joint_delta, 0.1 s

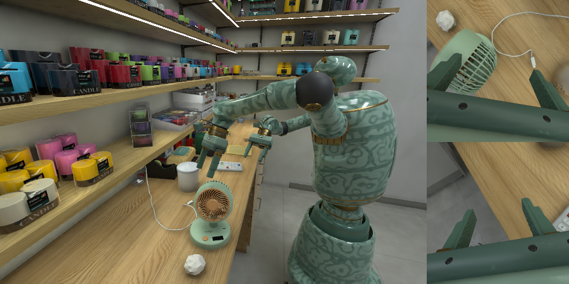R joints 76 4 -73 108 -146 74 -9, 417 197 121, 9 76 -65, 99 -11 0, 70. L joints 10 122 -6 110 -114 84 51, 462 549 195, 12 42 -90, 79 -59 -18, 104. Torso joints 182. Camera 102 1086 526, 49 -80 -34, -85 -52 1

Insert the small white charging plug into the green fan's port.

R500500500500499501501500 L603504411552505483402502
